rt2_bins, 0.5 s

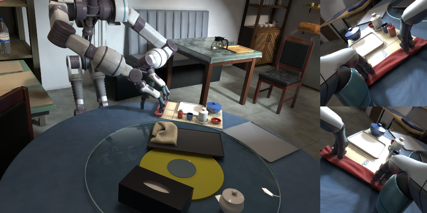R 699 183 33, -8 6 -99, 57 82 0, 94, tips 21 0 153, 30 114 155, 5 115 155. L 577 285 33, 6 -6 -100, -74 -68 0, 95, tips 21 0 153, 30 -116 155, 6 -115 155. Base. Camera 2048 -608 794, -76 48 -43, 49 86 9

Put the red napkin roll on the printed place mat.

0 134 134 125 128 128 128 50 128 128 128 127 130 127 128 128 128 132 135 124 128 128 128 52 128 128 128 128 128 128 128 128 128 128 128 128
